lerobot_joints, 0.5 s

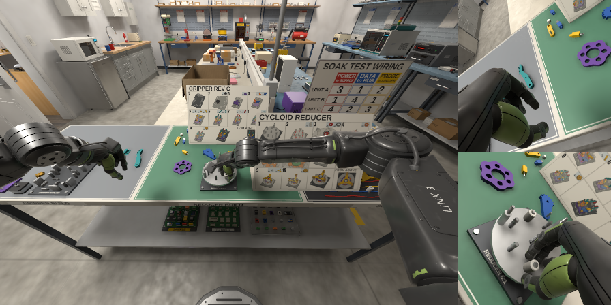R joints 93 23 -104 103 56 -58 66, 498 12 933, -1 0 -100, 89 45 -1, 20, tips 15 30 125, 24 64 126, 7 64 126, -10 42 59, -22 41 54. L joints 88 83 -78 126 66 -75 54, 433 346 1031, 1 0 -100, -99 -13 -1, 12, tips 15 -28 125, 15 -66 126, 6 -44 74, -10 -40 66, -21 -39 59. Torso joints 424. Base. Head 0 41. Camera 107 2 1401, 75 0 -66, 0 -100 0
{"right_j1.pos": 93.2, "right_j2.pos": 23.4, "right_j3.pos": -103.6, "right_j4.pos": 103.2, "right_j5.pos": 55.9, "right_j6.pos": -58.0, "right_j7.pos": 66.1, "right_grip.pos": 20, "right_thumb_x.pos": 15.1, "right_thumb_y.pos": 29.6, "right_thumb_z.pos": 124.7, "right_index_x.pos": 24.2, "right_index_y.pos": 64.2, "right_index_z.pos": 125.7, "right_middle_x.pos": 6.8, "right_middle_y.pos": 64.4, "right_middle_z.pos": 125.6, "right_ring_x.pos": -9.7, "right_ring_y.pos": 41.9, "right_ring_z.pos": 59.1, "right_little_x.pos": -22.0, "right_little_y.pos": 40.9, "right_little_z.pos": 53.5, "left_j1.pos": 87.6, "left_j2.pos": 82.5, "left_j3.pos": -77.9, "left_j4.pos": 126.0, "left_j5.pos": 65.9, "left_j6.pos": -74.6, "left_j7.pos": 53.5, "left_grip.pos": 12, "left_thumb_x.pos": 15.2, "left_thumb_y.pos": -28.2, "left_thumb_z.pos": 124.6, "left_index_x.pos": 15.0, "left_index_y.pos": -65.6, "left_index_z.pos": 125.8, "left_middle_x.pos": 6.1, "left_middle_y.pos": -43.8, "left_middle_z.pos": 73.9, "left_ring_x.pos": -9.8, "left_ring_y.pos": -40.2, "left_ring_z.pos": 65.8, "left_little_x.pos": -21.5, "left_little_y.pos": -38.9, "left_little_z.pos": 59.5, "t1.pos": 423.9, "forward.pos": 0.0, "left.pos": 0.0, "turn_left.pos": 0.0, "pan.pos": 0.1, "tilt.pos": 41.3}

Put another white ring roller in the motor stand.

{"right_j1.pos": 100.2, "right_j2.pos": 24.3, "right_j3.pos": -100.4, "right_j4.pos": 104.2, "right_j5.pos": 65.1, "right_j6.pos": -61.2, "right_j7.pos": 62.5, "right_grip.pos": 20, "right_thumb_x.pos": 15.2, "right_thumb_y.pos": 29.2, "right_thumb_z.pos": 124.8, "right_index_x.pos": 24.2, "right_index_y.pos": 64.1, "right_index_z.pos": 125.7, "right_middle_x.pos": 6.8, "right_middle_y.pos": 64.2, "right_middle_z.pos": 125.7, "right_ring_x.pos": -10.2, "right_ring_y.pos": 41.7, "right_ring_z.pos": 64.2, "right_little_x.pos": -21.5, "right_little_y.pos": 39.7, "right_little_z.pos": 58.3, "left_j1.pos": 87.8, "left_j2.pos": 82.5, "left_j3.pos": -77.8, "left_j4.pos": 126.0, "left_j5.pos": 66.1, "left_j6.pos": -74.8, "left_j7.pos": 53.5, "left_grip.pos": 12, "left_thumb_x.pos": 15.1, "left_thumb_y.pos": -27.9, "left_thumb_z.pos": 124.6, "left_index_x.pos": 14.8, "left_index_y.pos": -65.4, "left_index_z.pos": 125.8, "left_middle_x.pos": 5.9, "left_middle_y.pos": -44.2, "left_middle_z.pos": 73.4, "left_ring_x.pos": -9.8, "left_ring_y.pos": -40.2, "left_ring_z.pos": 65.9, "left_little_x.pos": -21.3, "left_little_y.pos": -39.1, "left_little_z.pos": 59.3, "t1.pos": 422.6, "forward.pos": 0.3, "left.pos": -0.2, "turn_left.pos": 0.0, "pan.pos": 0.2, "tilt.pos": 41.3}
